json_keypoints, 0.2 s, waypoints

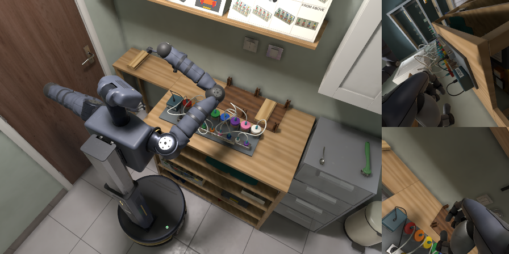R 494 -41 1277, 1 -14 -99, 100 10 0, 11, tips 17 29 106, 17 65 108, 7 44 74, -10 40 66, -22 39 60. L 401 203 972, 97 -16 -18, 16 99 0, 11, tips 17 -29 106, 17 -65 108, 7 -43 74, -10 -40 66, -21 -39 60. Base. Camera -391 -619 2204, 50 29 -81, 47 -88 -3
{"right": {"points": [492.5, -24.8, 1396.1, 478.9, -42.7, 1277.3, 509.6, -39.7, 1277.3], "thumb": [17.4, 28.6, 106.5], "index": [17.4, 65.4, 107.6], "middle": [6.6, 43.7, 73.6], "ring": [-10.0, 40.4, 65.6], "little": [-21.7, 38.7, 59.9]}, "left": {"points": [284.9, 222.1, 992.9, 404.0, 218.0, 972.0, 399.0, 187.8, 971.8], "thumb": [17.4, -28.8, 106.4], "index": [17.4, -65.4, 107.7], "middle": [6.6, -43.4, 74.4], "ring": [-10.0, -40.0, 65.9], "little": [-21.1, -38.7, 59.9]}, "base": [0.0, 0.0, 0.000]}

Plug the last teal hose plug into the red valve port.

{"done": true}
